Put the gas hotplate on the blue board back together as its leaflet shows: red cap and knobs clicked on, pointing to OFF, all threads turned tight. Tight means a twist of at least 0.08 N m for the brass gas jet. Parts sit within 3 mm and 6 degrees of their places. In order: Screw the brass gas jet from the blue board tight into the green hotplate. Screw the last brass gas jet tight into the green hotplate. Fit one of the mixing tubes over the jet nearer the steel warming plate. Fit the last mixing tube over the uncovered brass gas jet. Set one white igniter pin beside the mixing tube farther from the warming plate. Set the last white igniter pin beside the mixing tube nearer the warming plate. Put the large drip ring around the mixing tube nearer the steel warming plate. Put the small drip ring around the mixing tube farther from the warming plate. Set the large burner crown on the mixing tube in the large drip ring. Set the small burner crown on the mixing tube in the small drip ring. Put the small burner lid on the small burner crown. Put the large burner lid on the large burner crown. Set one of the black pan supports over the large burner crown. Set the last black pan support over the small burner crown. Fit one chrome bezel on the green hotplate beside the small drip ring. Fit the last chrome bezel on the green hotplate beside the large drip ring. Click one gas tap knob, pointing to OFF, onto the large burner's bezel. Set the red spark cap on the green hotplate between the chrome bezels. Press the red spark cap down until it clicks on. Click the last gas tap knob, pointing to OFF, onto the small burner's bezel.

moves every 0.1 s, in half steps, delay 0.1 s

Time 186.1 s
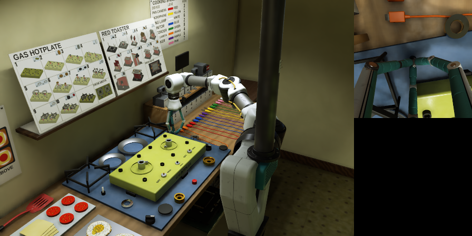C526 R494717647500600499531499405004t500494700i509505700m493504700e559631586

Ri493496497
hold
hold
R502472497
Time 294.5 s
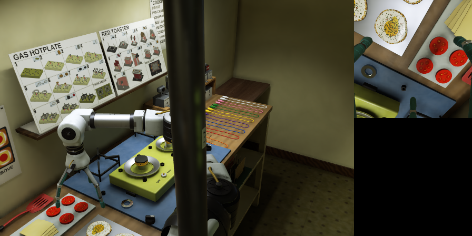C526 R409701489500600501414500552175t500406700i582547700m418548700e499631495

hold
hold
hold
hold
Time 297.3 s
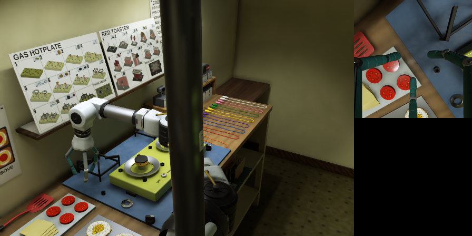C526 R400701531485599508594517470054t500470699i531518700m471517699e495633493

R488496567482644522500t500512500i489494500m510494500
R488498567480644522500t500512500i489494500m510494500
R488498567479644524500t500505500i489494500m510494500
R488498567477642523500t500504500i495497500m504498500
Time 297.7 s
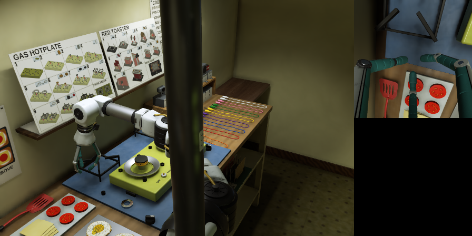C526 R397701541481598511552519417026t500483699i519511700m482510699e492633492

R489498568476640525500i496497500m504498500
R488498562477632523500t500505498i495497498m504498498
R491504548482604519500t500501500i498499500m502499500
R496510531487574515500
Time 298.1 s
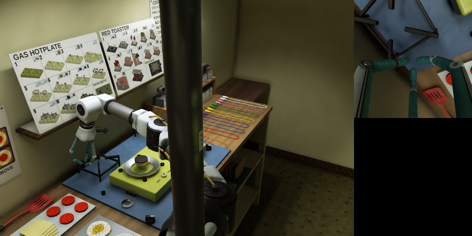C526 R395702553478597513474507404013t500488698i511506699m488507698e483634489

R499512516t500498501
hold
hold
R501498496500502500500
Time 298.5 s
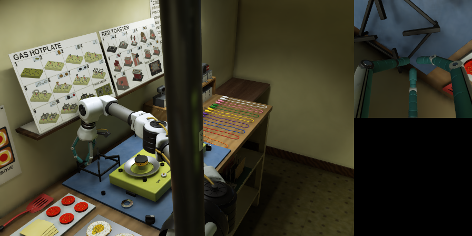C526 R394703556476596514458503409016t500486699i513507700m487508699e482635489

R502496494
hold
R505494493
R514480487501500498500
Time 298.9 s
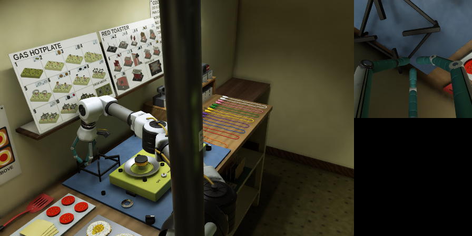C526 R394703556476596514457502410016t500486699i513507700m487508699e482635489

R529466479499500494500
R555456463495500489500
R580456448490500486500e573474524
R598458436490500483500
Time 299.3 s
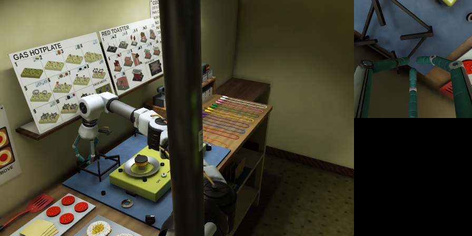C526 R401698552480597512457503410016t500486699i513507700m487508699e490633492

R607462430488500482500
R609462430488500479500
R607462430488500479500
R604464434488500479500
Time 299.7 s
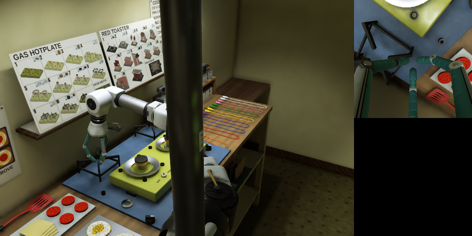C526 R416694543489599508457502410016t500486699i513507700m487508699e502629495

R598466436488500482500
R580474448489500485500
R558480462491500489500
R533488477
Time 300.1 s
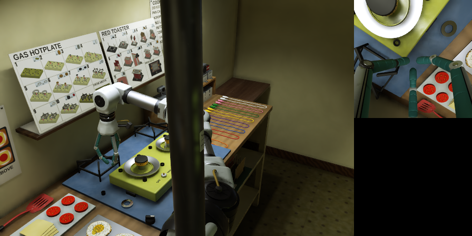C526 R432689533498600502457501410016t500486699i513507700m487508699e515628496

hold
hold
R503496495
hold
hold
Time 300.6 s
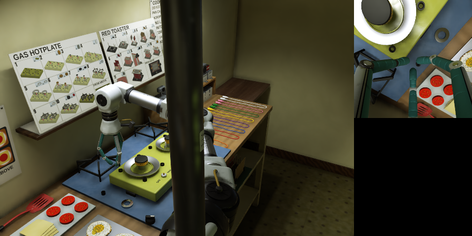C526 R434688531500600500457500410016t500486699i513507700m487508699e516627496

hold
B500493500
B500480500
B501465500
B501453499
